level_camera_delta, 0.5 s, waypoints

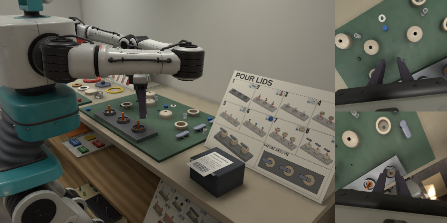R -97 426 998, 0 100 0, 1 0 -100, 27. L -125 448 1230, 16 99 6, 35 0 -94, 38. Base. Camera 528, 0 39 92, 100 1 0

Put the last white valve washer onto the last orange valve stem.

R499500501500500501492 L655524572509500477500 B500500500
